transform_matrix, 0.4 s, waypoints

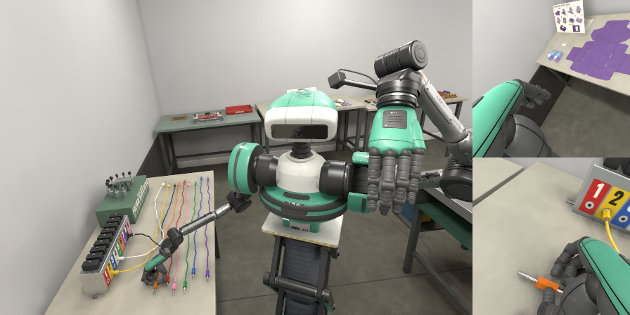R 280 -549 824, 30 17 -94, 48 -87 -1, 7, tips 18 31 106, 18 63 108, 7 43 74, -10 40 66, -22 39 60. L 406 223 1500, 0 0 -100, -100 0 0, 96, tips 15 12 123, 21 -106 124, 4 -106 125, -13 -107 122, -28 -104 102. Base. Camera 887 200 1766, -81 -42 -40, -42 90 -9
right matrix: 0.823 0.485 0.297 0.280 0.454 -0.875 0.171 -0.549 0.343 -0.006 -0.939 0.824; gripper: 0.007; thumb: 0.018 0.031 0.106; index: 0.018 0.063 0.108; middle: 0.007 0.043 0.074; ring: -0.010 0.040 0.066; little: -0.022 0.039 0.060
left matrix: 0.001 -1.000 -0.003 0.406 -1.000 -0.001 0.000 0.223 0.000 0.003 -1.000 1.500; gripper: 0.096; thumb: 0.015 0.012 0.123; index: 0.021 -0.106 0.124; middle: 0.004 -0.106 0.125; ring: -0.013 -0.107 0.122; little: -0.028 -0.104 0.102
base: 0.000 0.000 0.000

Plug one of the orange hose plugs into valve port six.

right matrix: 0.835 0.454 0.312 0.278 0.425 -0.891 0.160 -0.567 0.351 -0.001 -0.937 0.823; gripper: 0.008; thumb: 0.018 0.031 0.107; index: 0.018 0.062 0.107; middle: 0.007 0.043 0.075; ring: -0.010 0.040 0.065; little: -0.021 0.039 0.059
left matrix: 0.000 -1.000 0.000 0.407 -1.000 0.000 0.000 0.223 0.000 0.000 -1.000 1.500
